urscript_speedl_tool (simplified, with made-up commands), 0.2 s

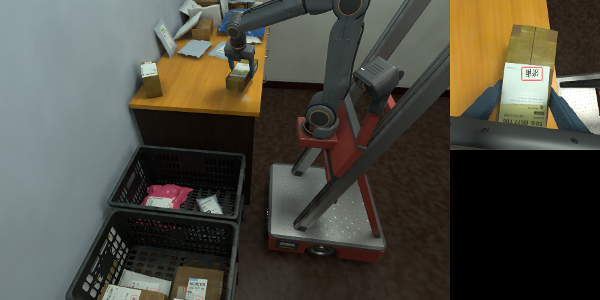R 67 645 1195, 13 94 31, 93 0 -38, 84. Camera 1495, -2 70 72, 100 3 0

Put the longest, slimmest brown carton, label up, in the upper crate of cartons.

speedl(in_tool([-0.014, -0.010, -0.047, 0.00, 0.00, 0.00]), a=5)
rq_move(95)
